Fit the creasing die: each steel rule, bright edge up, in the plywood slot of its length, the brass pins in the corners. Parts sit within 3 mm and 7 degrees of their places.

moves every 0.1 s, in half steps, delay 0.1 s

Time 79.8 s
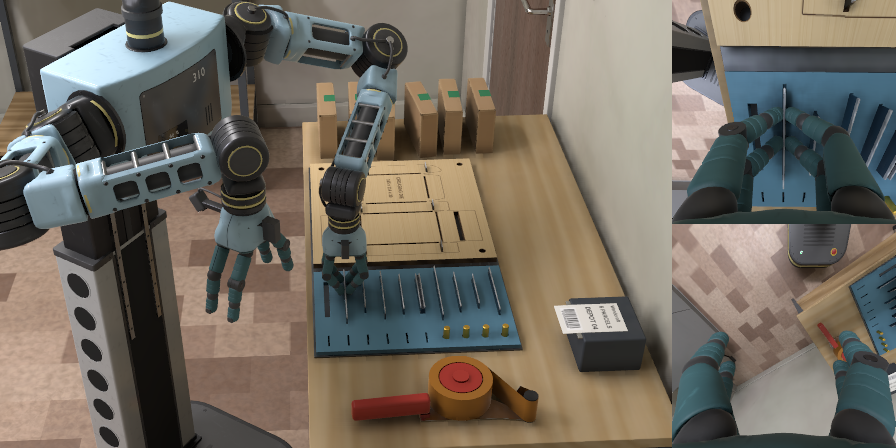C535 R466721532500600500554500584111t519434631i519566631m481566631r481434631e391677518 L499805638500600500600500503000t519508632i519493632m481493632r481508632e517715704

Lt500485491i500524485m500524485r500478486
Lt500484491i500525484m500524485r500476485
L499494503t500485492i500524485r500477486
L499480503
L500466504500502500500
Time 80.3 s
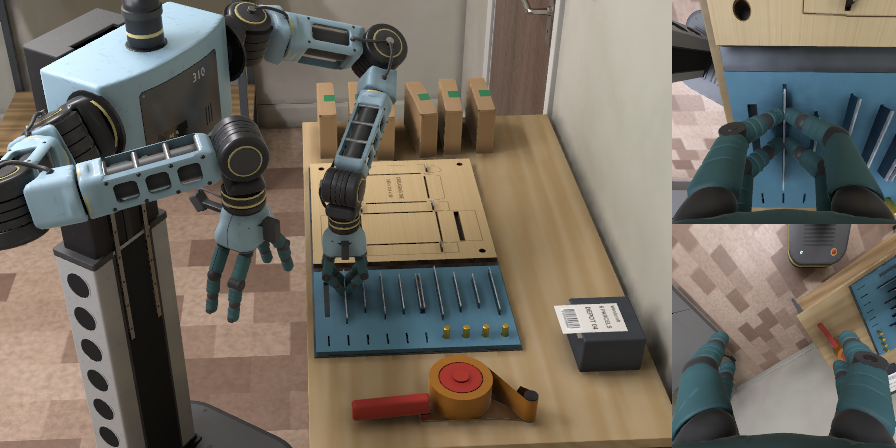C535 R466721532500600500554500584111t519434631i519566631m481566631r481434631e391677518 L499805638500600500600500503000t519506630i519494631m481494631r481506630e516715704

L506452512500510500500
L515448528502518499500
L523456544500530500500
L530468559500540500500
L535482567500546500500
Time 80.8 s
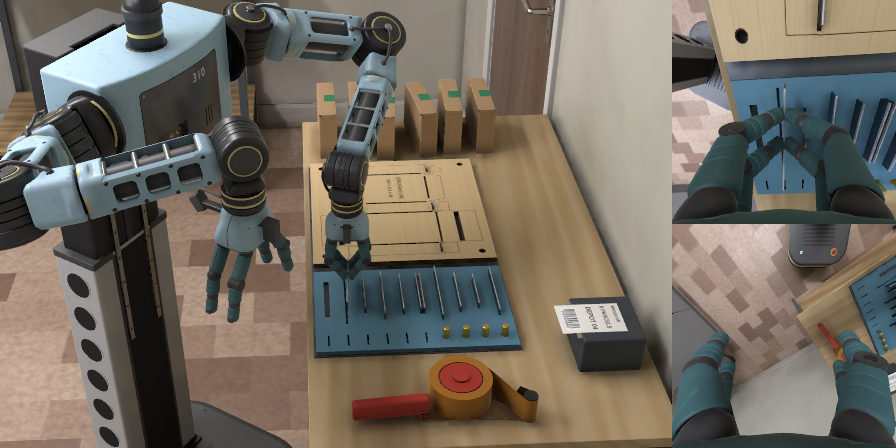C535 R466721532500600500554500584111t519434631i519566631m481566631r481434631e391677518 L501797642500600500600500495000t519506630i519494631m481494631r481506630e516710710

L535492572500548500500
L537496571500548500500
L537498571502548499500
L537498571502550499500
L537500571502550499500
